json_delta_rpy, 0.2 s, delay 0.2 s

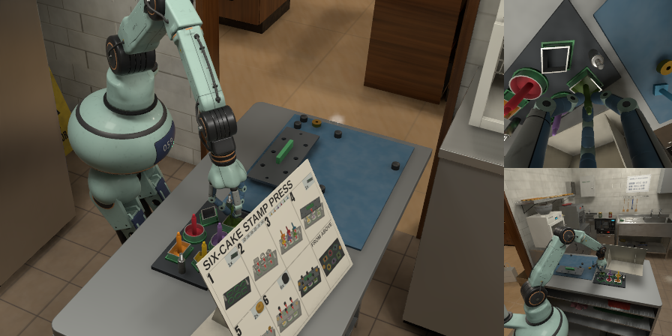R 436 -378 74, 17 -5 -98, 97 20 16, 12, tips 0 -14 146, 12 6 146, -12 6 146. Base. Camera 859 -1611 1211, -23 76 -61, 95 30 2

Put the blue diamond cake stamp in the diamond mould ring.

{"arm": {"position": {"x": 2.9, "y": 14.8, "z": 33.9}, "rotation": {"roll": 0.2, "pitch": 0.4, "yaw": -0.7}, "grip": 0.17, "thumb": {"thumb_x": 0.0, "thumb_y": -0.1, "thumb_z": 0.9}}}
